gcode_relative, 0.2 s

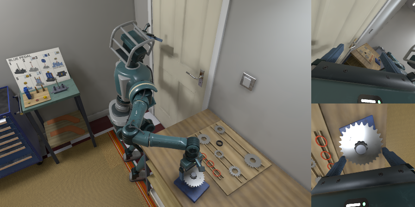R 182 -673 107, 1 -8 -100, -94 -35 2, 109. L 286 310 409, 60 -80 -7, -71 -57 42, 110. Base. Camera -132 -1157 1063, 20 73 -66, 96 -27 -1

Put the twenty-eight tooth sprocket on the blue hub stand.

T1 G91 G1 X0.1 Y-0.1 Z-5.1 A0.0 B0.0 C0.0 S99.0
